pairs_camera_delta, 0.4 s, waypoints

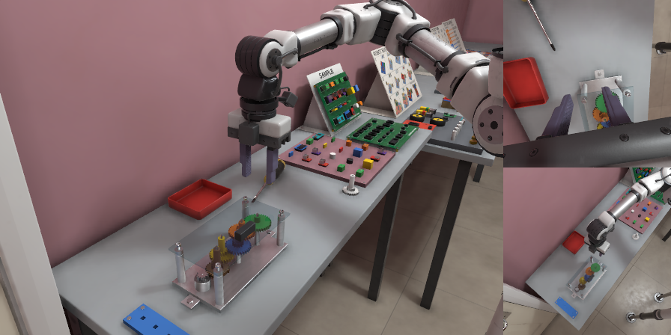R 13 11 752, 0 89 45, 85 24 -48, 45. Base. Camera 1275, 1 -90 -44

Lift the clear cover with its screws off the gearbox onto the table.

position x=-22 y=+56 z=-95 rotation rx=-0.4 ry=+2.9 rz=+1.4
